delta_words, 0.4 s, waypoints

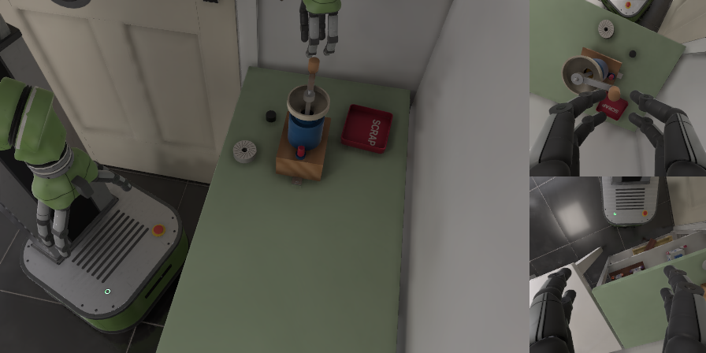R -302 682 365, 0 100 0, 53 0 85, 126, tips 18 -74 147, 18 74 147, -18 74 147, -18 -74 147. L 104 645 742, 0 100 -7, -15 7 99, 33, tips 19 24 147, 18 -24 147, -18 -25 147, -18 25 146. Base. Camera 918, 0 84 54, 100 0 0

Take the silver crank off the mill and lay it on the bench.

R right 0 L right 20 down 9 near 13 tipnear 1 cw 20 close 1i500500500m500500500r500500500 B500500500
